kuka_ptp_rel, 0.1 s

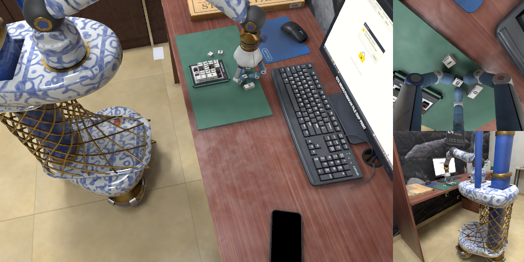R joints -7 65 -24 63 25 58 53, 657 -58 763, -1 -1 -100, 31 -95 1, 21, tips 0 -19 133, 16 9 132, -16 9 133. Torso joints 485. Base. Camera 484 -822 1672, -1 52 -85, 100 -5 -4

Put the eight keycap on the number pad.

; hold
